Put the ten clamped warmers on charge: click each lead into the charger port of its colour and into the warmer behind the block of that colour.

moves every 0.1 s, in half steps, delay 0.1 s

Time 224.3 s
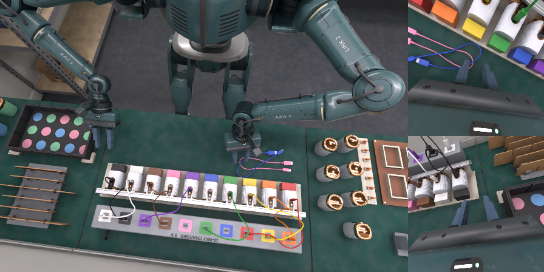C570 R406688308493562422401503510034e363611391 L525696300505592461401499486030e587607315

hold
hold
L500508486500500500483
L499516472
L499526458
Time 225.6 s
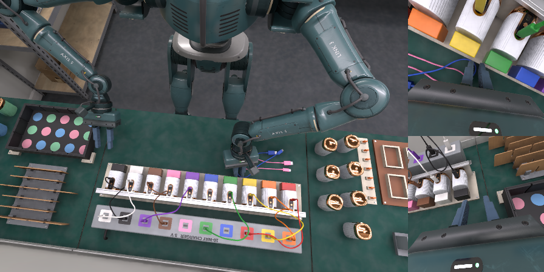C570 R406688308493562421401503510034e363611391 L525707288505592461401499486012e584612314

L500506500500500500487
hold
hold
hold
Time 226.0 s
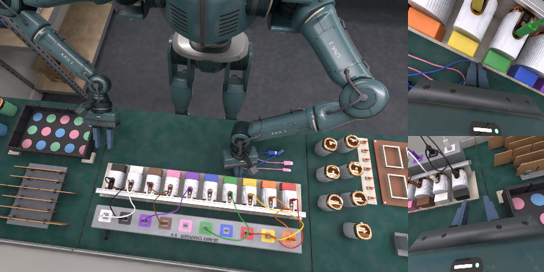C570 R406688308493562421401503510034e363611391 L524707288504592460401498486001e584612314

L506500501
L504492498
L493470491
L480442484
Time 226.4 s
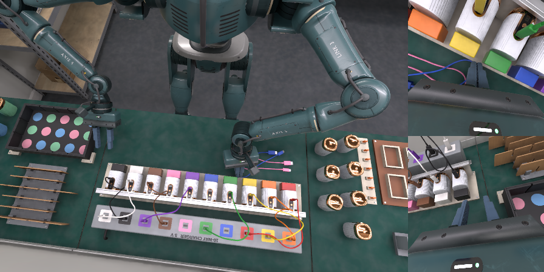C570 R406688308493562422401502510034e363611391 L524705288505592461401499486001e584611313

L474414477
L471388469
L473372473e500424502
R500500500 L479378488e501426506
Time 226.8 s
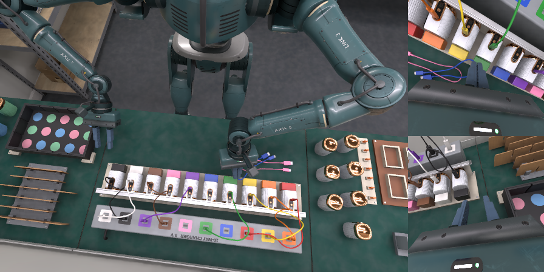C570 R406688308493562422401503510034e363611391 L519684283505592461401499486001e583599313

L480376496500504500500e503432510
L477378505500510500500e506434515
L472388517500520500500
L465406528500528500500
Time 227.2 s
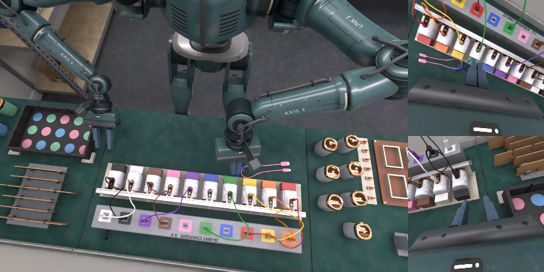C570 R406688308493562422401503510034e363611391 L514658284502592460400499494001e585585316

L455436541500538500500
L441470554502550500500
L444494552502552500500
L457504541500540500500
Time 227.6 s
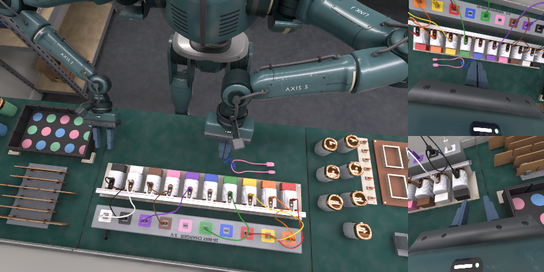C570 R406688308493562422401503510034e363611391 L504650294489592462404499526001e583581317

L473504525500524500500
L489502511
L498502502
hold
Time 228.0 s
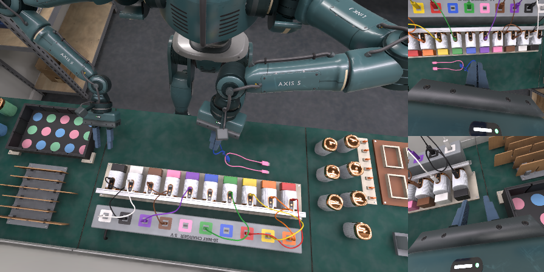C570 R406688308493562422401503510034e363611391 L500650298485592464407499537001e582581316

hold
hold
hold
hold
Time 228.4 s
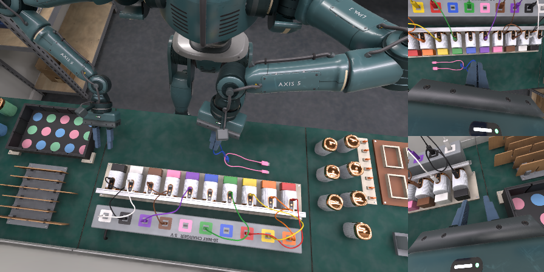C570 R406688308493562422401503510034e363611391 L500650298485592464407499536001e582581316

hold
hold
hold
hold
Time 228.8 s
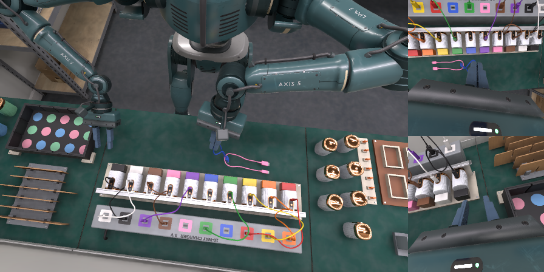C570 R406688308493562422401503510034e363611391 L500650298485592464407499536001e582581316

L512502497
L527506497e527502511
L543512495e542504519
L553514492500502500500e552510524
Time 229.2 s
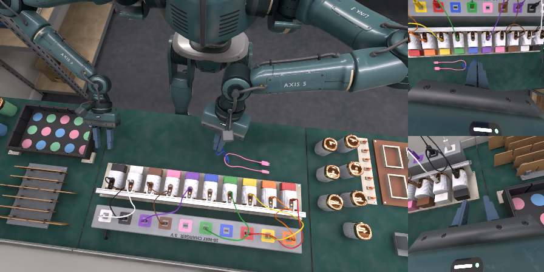C570 R406688308494562422401503510034e363611391 L506652297485592464407499536001e587582318

L559514491e557514529
L559516493
L547514493
L533510496
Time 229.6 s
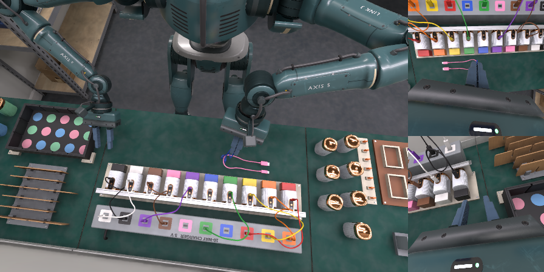C570 R406688308493562421401503510034e363611391 L517655295484592464407499537001e598585324

L518504498
hold
hold
hold
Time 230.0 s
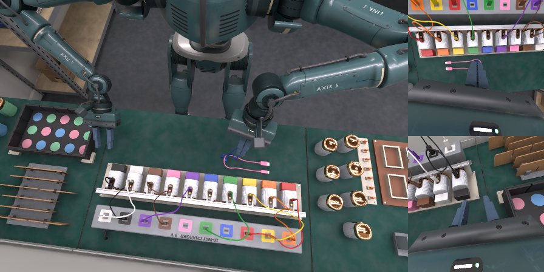C570 R406688308493562422401503510034e363611391 L520655295484592464407499537001e601586325

hold
L520500498
L544500499
L566500502
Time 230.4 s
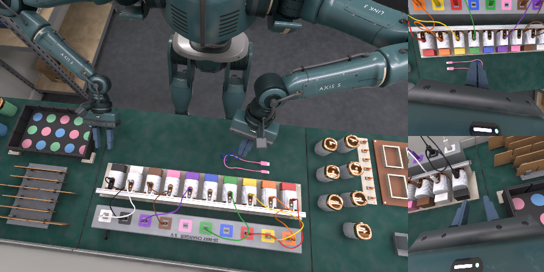C570 R406688308494562422401503510034e363611391 L524655295485592463407499537001e605587328

L576500503
L570500500
L554500500
L530500499
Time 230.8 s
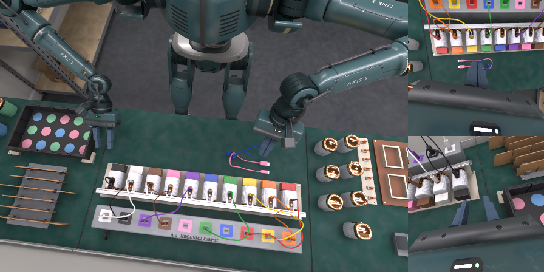C570 R406688308494562421401503510034e363611391 L538655295485592463407499537001e616591341

hold
hold
hold
L500500500
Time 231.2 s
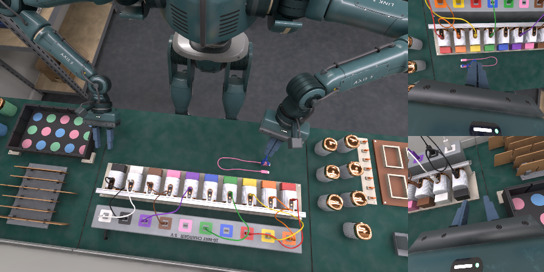C570 R406688308493562422401503510034e363611391 L540655295485592463407500537001e617591342

hold
hold
hold
hold
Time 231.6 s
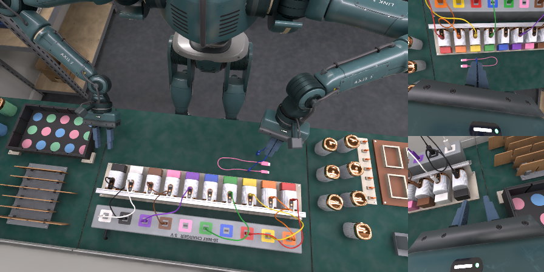C570 R406688308493562422401503510034e363611391 L540655295485592463407500537001e617591342

hold
hold
hold
hold
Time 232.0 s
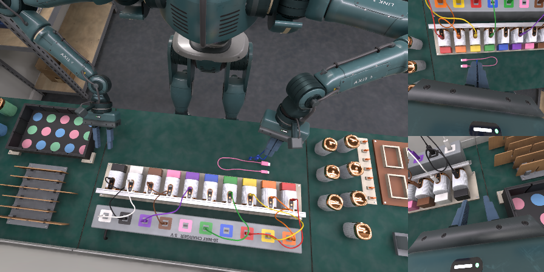C570 R406688308493562422401503510034e363611391 L540655295485592463407500537001e617591342

hold
hold
hold
hold
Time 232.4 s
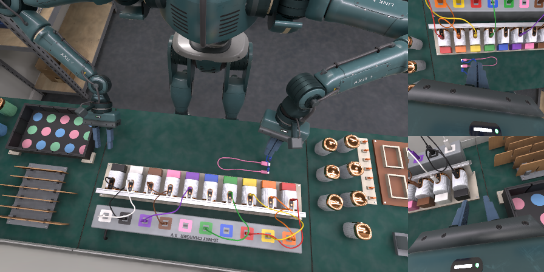C570 R406688308493562422401503510034e363611391 L540655295485592463407500537001e617591342

hold
hold
hold
hold
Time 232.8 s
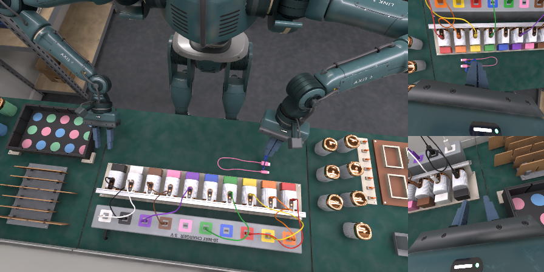C570 R406688308493562422401503510034e363611391 L540655295485592463407500537001e617591342

hold
hold
hold
hold
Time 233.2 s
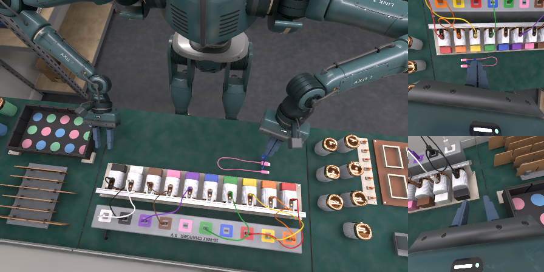C570 R406688308493562422401503510034e363611391 L540655295485592463407500537001e617591342

hold
hold
hold
hold
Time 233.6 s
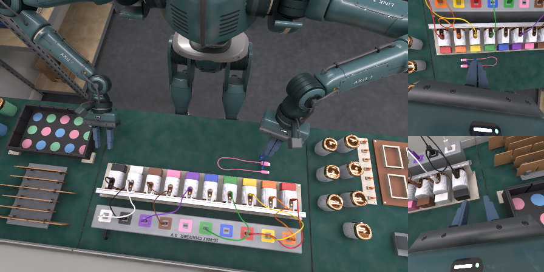C570 R406688308493562422401503510034e363611391 L540655295485592463407500537001e617591342

hold
hold
hold
hold
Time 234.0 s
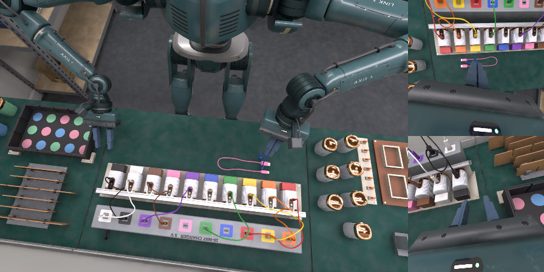C570 R406688308493562422401503510034e363611391 L540655295485592463407500537001e617591342

hold
L486492500
L470484503
L447476506e460468459
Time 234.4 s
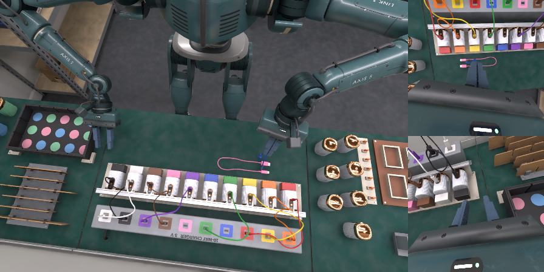C570 R406688308493562422401502510034e363611391 L537654295485592463407500537001e615590339

L426474510e442460445
L412482512e427464435
L404492515e415472432
L399500517e407474435
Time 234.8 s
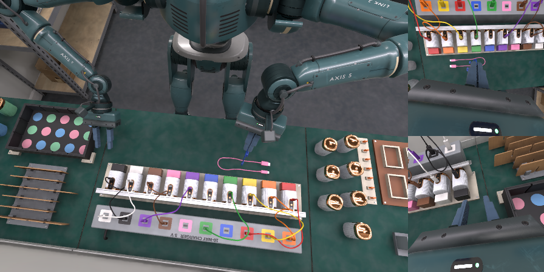C570 R406688308493562422401502510034e363611391 L519650298485592463407500537001e600582326

L397502516
L399512519
L403524521500500502500
L406544527
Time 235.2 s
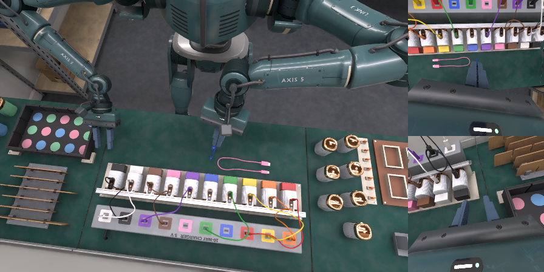C570 R406688308493562422401502510034e363611391 L497653302485592464407499537001e578581315

L410562532
L412572534
L412574534e383542483
L412576534498500500500
